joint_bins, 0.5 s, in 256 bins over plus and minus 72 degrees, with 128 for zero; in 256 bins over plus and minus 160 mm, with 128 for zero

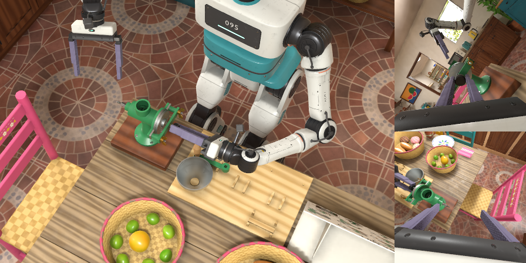R joints 63 61 -26 114 -94 102 18, 477 -292 280, 43 25 -87, 44 -90 -5, 128. L joints 21 28 -27 99 -65 57 -122, 457 -10 164, 10 -99 0, -65 -7 -76, 32. Torso joints 315. Base. Camera 1127 524 1664, -41 -27 -87, -55 84 -1

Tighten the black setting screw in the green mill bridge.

128 128 128 128 128 128 128 255 126 125 132 128 124 131 96 94 128 128 128 128
